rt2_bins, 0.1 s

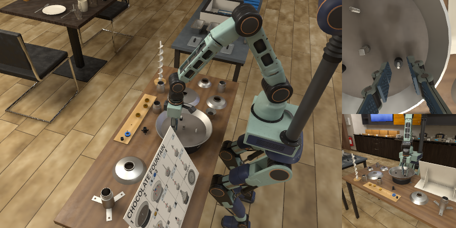R 425 180 822, 0 0 -100, -15 99 0, 32. Base. Camera 166 1033 1777, 22 -69 -69, -94 -34 4

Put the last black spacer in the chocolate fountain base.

0 137 130 137 128 127 139 195 128 128 128
